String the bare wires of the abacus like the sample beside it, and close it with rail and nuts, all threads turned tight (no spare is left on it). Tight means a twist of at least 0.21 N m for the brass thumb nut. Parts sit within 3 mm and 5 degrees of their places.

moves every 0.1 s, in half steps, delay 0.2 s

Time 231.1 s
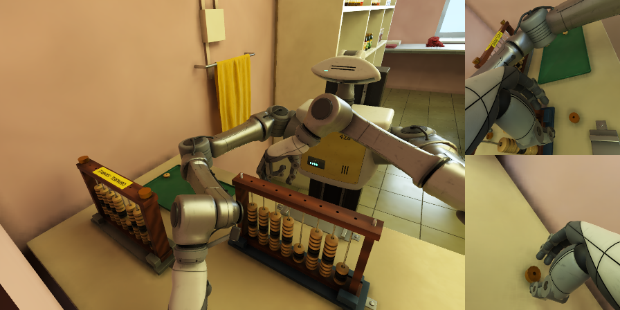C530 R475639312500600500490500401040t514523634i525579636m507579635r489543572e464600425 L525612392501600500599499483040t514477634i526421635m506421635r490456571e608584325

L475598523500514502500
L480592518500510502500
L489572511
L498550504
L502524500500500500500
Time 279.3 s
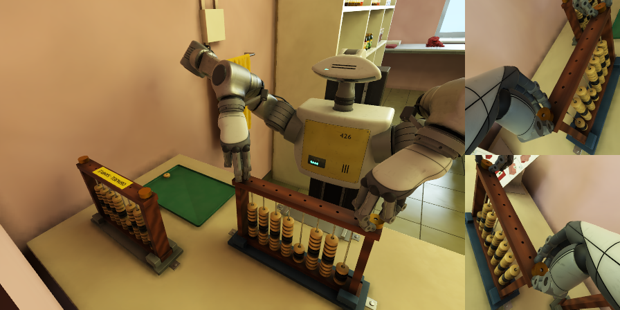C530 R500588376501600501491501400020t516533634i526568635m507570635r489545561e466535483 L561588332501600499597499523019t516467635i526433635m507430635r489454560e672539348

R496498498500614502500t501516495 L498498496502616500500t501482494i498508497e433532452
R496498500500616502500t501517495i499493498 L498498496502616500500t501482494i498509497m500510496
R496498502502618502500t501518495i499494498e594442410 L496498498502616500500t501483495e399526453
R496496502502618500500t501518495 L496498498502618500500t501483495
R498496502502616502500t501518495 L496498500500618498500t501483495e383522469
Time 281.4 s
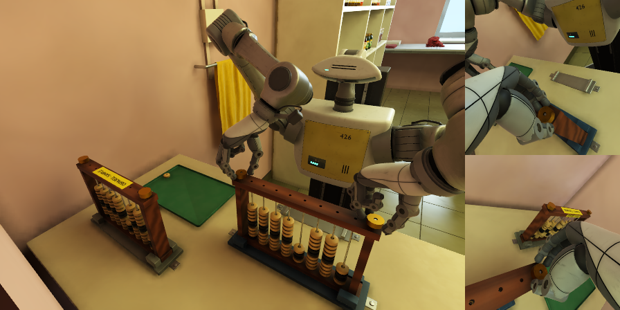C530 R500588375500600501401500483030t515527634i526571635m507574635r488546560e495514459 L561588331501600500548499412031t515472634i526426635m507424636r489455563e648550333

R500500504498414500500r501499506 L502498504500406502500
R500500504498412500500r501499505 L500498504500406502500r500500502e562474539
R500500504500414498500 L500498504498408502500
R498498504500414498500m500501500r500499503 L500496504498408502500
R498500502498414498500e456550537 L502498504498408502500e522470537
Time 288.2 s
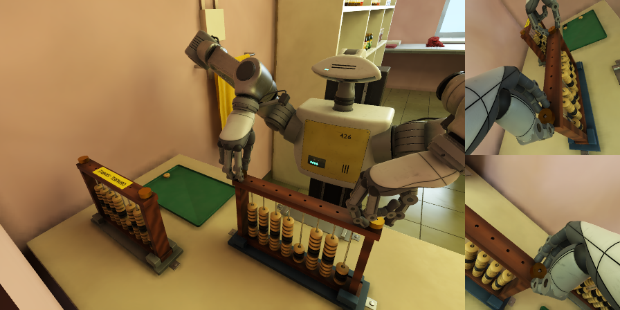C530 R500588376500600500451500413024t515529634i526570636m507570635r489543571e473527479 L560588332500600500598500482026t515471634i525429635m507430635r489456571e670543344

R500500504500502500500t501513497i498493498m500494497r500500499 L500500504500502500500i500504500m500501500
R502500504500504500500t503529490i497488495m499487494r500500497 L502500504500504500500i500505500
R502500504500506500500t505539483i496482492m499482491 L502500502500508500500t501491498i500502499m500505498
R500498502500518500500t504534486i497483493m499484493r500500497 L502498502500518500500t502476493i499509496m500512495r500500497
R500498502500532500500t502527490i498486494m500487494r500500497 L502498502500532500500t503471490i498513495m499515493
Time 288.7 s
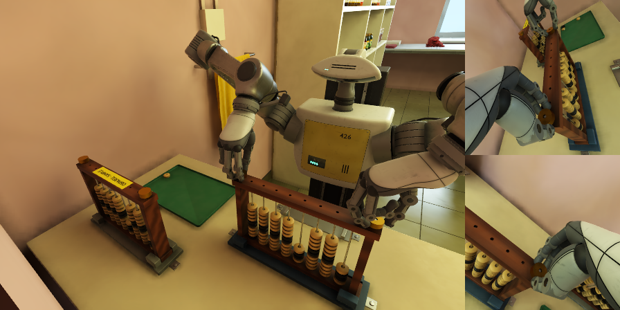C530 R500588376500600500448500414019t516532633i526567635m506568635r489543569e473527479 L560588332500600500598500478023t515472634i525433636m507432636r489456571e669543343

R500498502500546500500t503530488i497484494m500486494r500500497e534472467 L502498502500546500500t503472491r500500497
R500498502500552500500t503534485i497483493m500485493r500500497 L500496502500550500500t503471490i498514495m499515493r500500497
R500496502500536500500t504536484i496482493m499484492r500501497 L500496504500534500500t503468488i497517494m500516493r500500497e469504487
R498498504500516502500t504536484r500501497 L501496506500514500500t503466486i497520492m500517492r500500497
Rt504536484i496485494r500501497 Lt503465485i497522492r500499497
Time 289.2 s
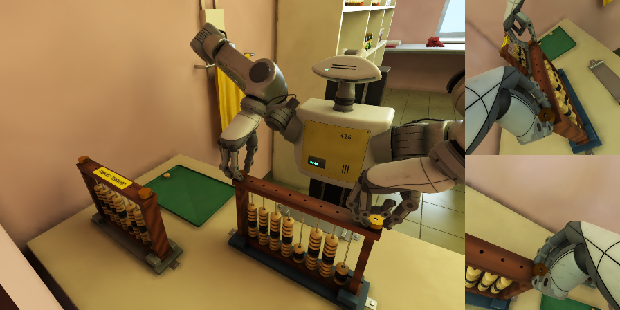C530 R500588376500600500424500435018t516532634i527565635m507567635r489544565e479522474 L560588332500600500586501449018t515468634i526432635m506435635r489456567e664546339

Rt504536484i496484494r500501498 Lt503465485r500499497
R498496504500506500500t504536484r500501498 L501498506500504498500t503465485r500499497
R498496504500524500500t504536484r500501499 L501498506498522498500t503465485i496521491r500499497
R498498504500542500500t503536484r500501499 L501498506498542500500t503465485
R498498504500554500500t503536484e545474457 L503498506500554500500t503465485r500499499
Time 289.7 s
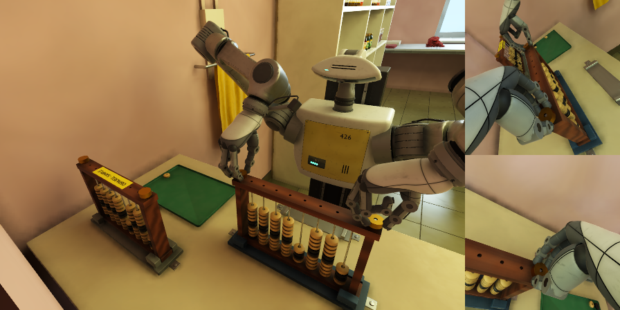C530 R500588376500600500421500439018t516532634i528565635m505567634r489545561e481521472 L560588332500600500584500445018t516468634i526433636m506436635r489455562e663546339

R498498504500554500500t503536484 L503498506500552498500t503465485i497523491
R498496504500536502500t504536484 L503498506500534498500t503465485m500514493
Rt503536484 L501496508500516498500t502465485
R495496510500506500500t503535484i496487495m501482492 Lt502466485
Rt503535484 Lt502466485i496524490
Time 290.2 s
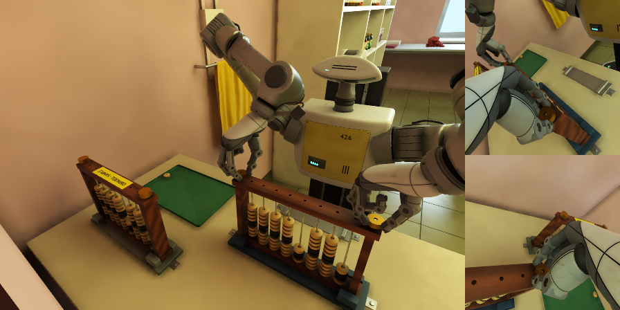C530 R500588375500600500405500470016t516533633i527563634m505568635r489546560e489516464 L560588331499600500560501420017t516467633i526431636m505437635r489454560e654549335

Rt503535484 L503496508t502466485
Rt502527490i497490496m499486494 Lt501474490i498519493m501511495
Rt500510497i499496498m499495498 Lt500491497i500507498m501504498
R497496510t500499500i500500499m499500500 Lt500501500i501500500m501500500
Ri500501500m500501500 L503494508i500499500m500499500
Li500499500
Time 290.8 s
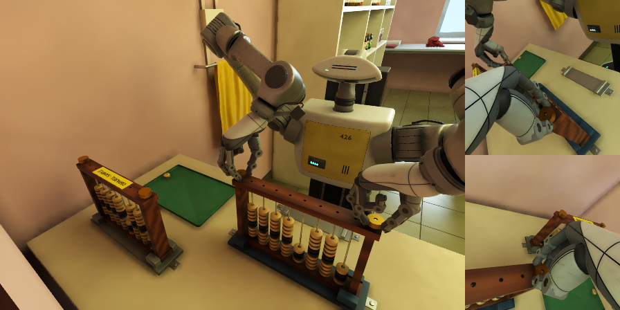C530 R500588375500600500404500471018t516532634i528563635m506569635r489546560e490516464 L560588331500600501559500419018t516468633i526431636m504437635r489454560e654549334

R499496506t500501500i499500500m500501500 Lt500499500i500499500m500499500
Rt500500499i499501499m500503500 Lt500501499i500497500m500497499
R500498504t500498499i499507499m501505500r500499503 Lt500503500i500496500m501491500r500501503
Ri499508500r500498506 Lm501490500r500501506
Rt500498500i498507501m501502500r500497507 Lm502492500r500501506
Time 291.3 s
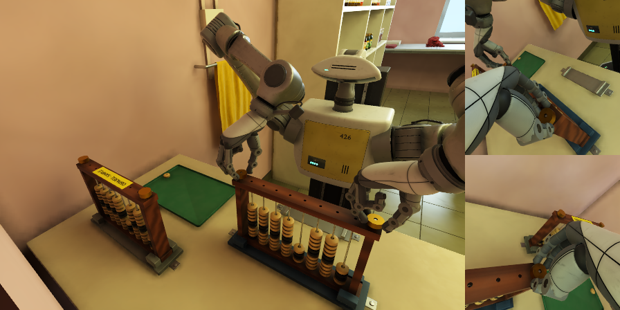C530 R500588376500600500404500472024t515528634i528567635m506570635r489546560e490516464 L560588332500600500558500419024t515472634i526428636m504434635r489454560e653549334

Rt500500501i499502501r500498507 Lt500500501i500500499m502498500r500501506
Lt500499500r500501505
Ri500499500r500500503 L500500500r500501504
hold
Lm500501500
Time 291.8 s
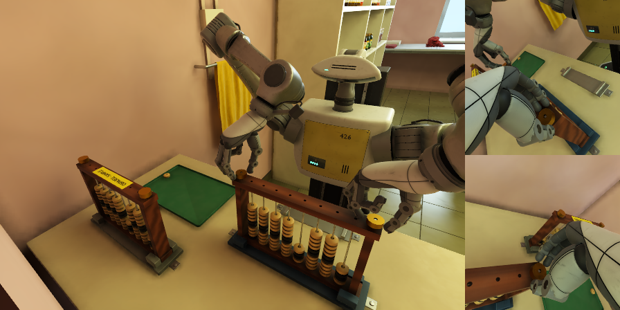C530 R500588376500600500404500472031t515527634i526574635m507574635r489543569e490516464 L560587332500600500558500419032t515474634i526426635m507425635r489456569e653549335

Rr500500501
hold
R500488502t499496500i500504500m500504500 L500486502t499505500i500496500m500495500e494492503
R500466502t499493500i500507500m500507500 L500466504t499508500i500492500m500492500e491484507
R505442509500494500500t498490500i500510500m500510500 L505442511498494500500t498510500i500490500m500489500e497478512
R512422519500486500500t499492500i500508500m500508500 L512422519498486500500e510474519
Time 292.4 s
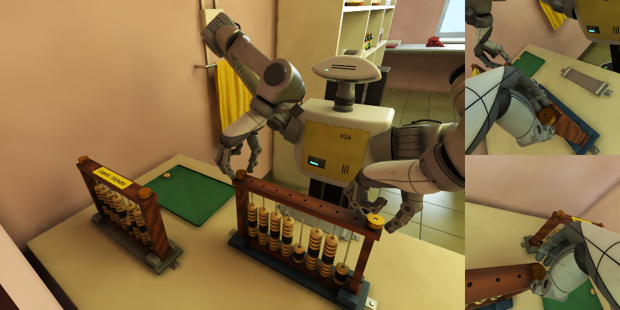C530 R500586376500600500404500472035t514525634i526576635m507576635r489543571e490516464 L560586331500600500558500419036t514475634i526424635m507423635r489456571e653548335

R519420530500476500500 L521420530500476500500e525472525
R526432539500468500500 L526432539500468500500e541474529
R527450543500464500500 L528450541500466500500t500501500e549480530
R528458541500466500500 L526458539500466500500
R523468533500472500500 L520466534500472500500
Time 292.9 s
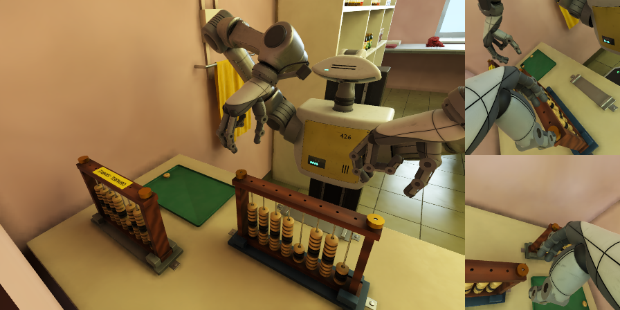C530 R504569382500600500411500454053t513516634i526585635m507586635r489543571e490514474 L565569338500600500572500431053t513483634i526415635m507414635r489456571e659541340

R515476524500478500500 L515474526500478500500
R508486515500486500500 L510486515500488500500
L505494507
R502498502
hold
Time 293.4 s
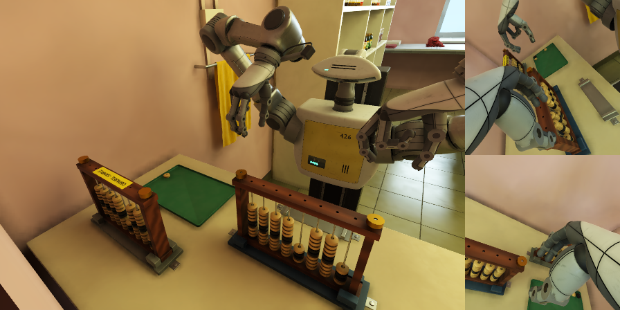C530 R508563388500600500422499437053t513516634i526585635m507586635r489543571e487515484 L569563344500600500584499446053t513484634i526415635m507414635r489456571e668539346

hold
hold
L500498504500498500500
L502496504
L502496504
hold
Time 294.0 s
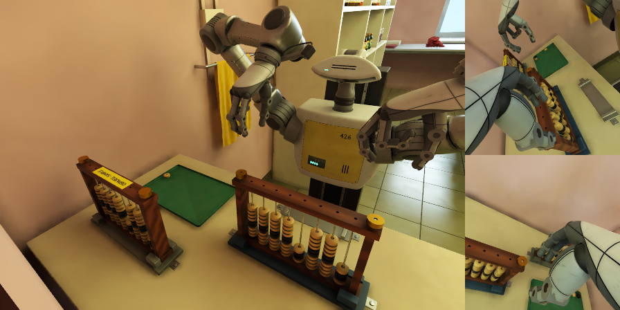C530 R508563388500600500422500437053t513516634i526585635m507586635r489543571e487515484 L569563344500600500585500447053t513484634i526415635m507414635r489456571e668539346

hold
hold
hold
hold
hold
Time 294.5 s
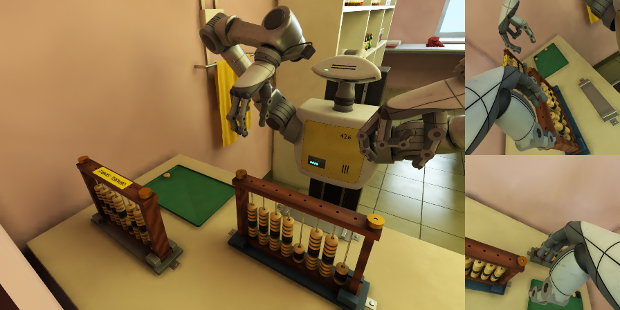C530 R508563388500600500422500437053t513516634i526585635m507586635r489543571e487515484 L569562344500600500585500447053t513484634i526415635m507414635r489456571e669539346

hold
hold
hold
hold
hold
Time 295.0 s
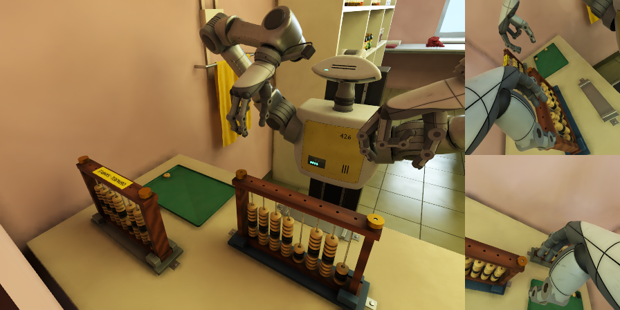C530 R508563388500600500422500437053t513516634i526585635m507586635r489543571e487515484 L569562344500600500585500447053t513484634i526415635m507414635r489456571e669539346

done
